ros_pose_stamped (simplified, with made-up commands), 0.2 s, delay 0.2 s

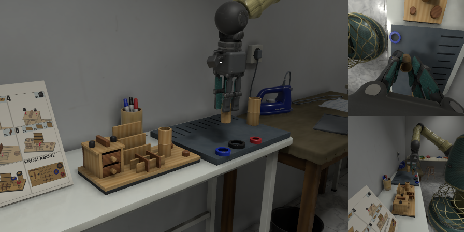R 552 -27 142, 0 -2 -100, 95 -32 1, 25. Camera 20 766 377, 65 -71 -28, -73 -68 2
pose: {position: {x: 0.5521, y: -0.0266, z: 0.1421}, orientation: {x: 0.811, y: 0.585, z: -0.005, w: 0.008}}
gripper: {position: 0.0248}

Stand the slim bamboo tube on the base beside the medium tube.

pose: {position: {x: 0.5729, y: 0.0679, z: 0.1621}, orientation: {x: 0.811, y: 0.585, z: -0.001, w: 0.004}}
gripper: {position: 0.0005}
